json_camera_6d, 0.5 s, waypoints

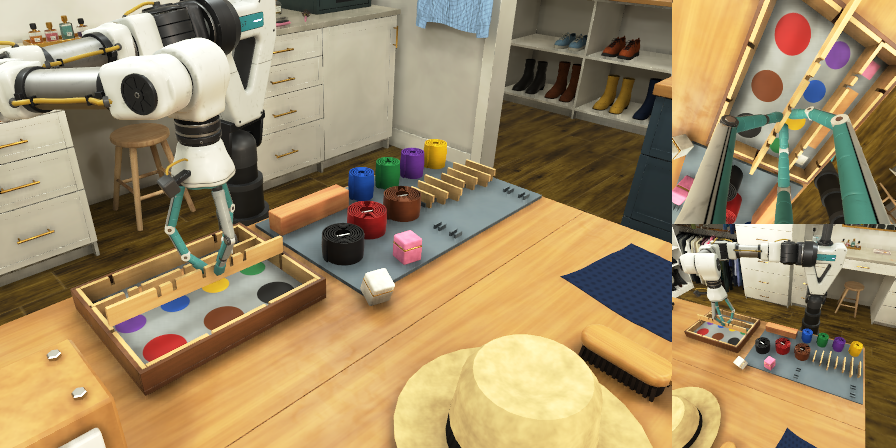R -183 63 849, 0 87 49, -66 -37 66, 10, tips 0 -8 199, 12 6 199, -11 6 200. Base. Camera 543, -1 -87 -49
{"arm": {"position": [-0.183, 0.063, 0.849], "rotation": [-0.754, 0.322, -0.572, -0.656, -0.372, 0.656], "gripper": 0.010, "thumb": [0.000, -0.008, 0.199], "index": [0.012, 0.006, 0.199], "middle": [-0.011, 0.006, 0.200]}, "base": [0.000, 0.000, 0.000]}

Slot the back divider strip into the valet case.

{"arm": {"position": [-0.182, 0.074, 0.856], "rotation": [-0.755, 0.320, -0.572, -0.656, -0.367, 0.660], "gripper": 0.000, "thumb": [0.000, 0.006, 0.195], "index": [0.007, -0.005, 0.195], "middle": [-0.005, -0.005, 0.196]}, "base": [0.000, -0.001, 0.000]}
